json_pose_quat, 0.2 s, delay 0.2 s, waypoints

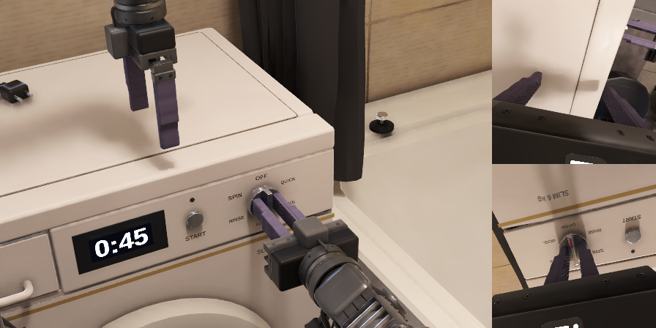R 511 380 770, 1 100 0, -100 1 0, 18. L 388 472 899, 0 0 -100, 0 -100 0, 110. Camera 114 -462 1406, 34 78 -52, 90 -42 -5
{"right": {"position": [0.511, 0.380, 0.770], "rotation": [0.503, -0.496, 0.503, 0.498], "gripper": 0.018}, "left": {"position": [0.388, 0.472, 0.899], "rotation": [0.001, 1.000, 0.000, -0.001], "gripper": 0.110}}

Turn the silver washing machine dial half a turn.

{"right": {"position": [0.511, 0.371, 0.769], "rotation": [0.504, -0.495, 0.504, 0.498], "gripper": 0.033}, "left": {"rotation": [0.000, 1.000, 0.000, 0.000]}}
